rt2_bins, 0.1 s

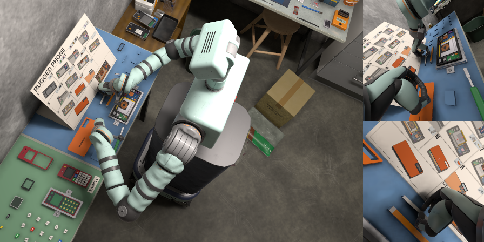R 454 15 806, 0 0 -100, 100 1 0, 0, tips 15 30 91, 16 46 92, 5 36 61. L 374 198 862, 0 0 -100, -64 77 0, 0, tips 15 -35 88, 16 -43 89, 6 -37 53. Base. Camera 80 625 2297, -1 -40 -92, -91 -38 17

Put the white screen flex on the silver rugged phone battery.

0 128 128 131 128 128 128 255 128 128 128 128 128 128 128 128 128 128 128 128 128 128 128 255 127 131 130 127 125 131 128 128 128 128 128 128
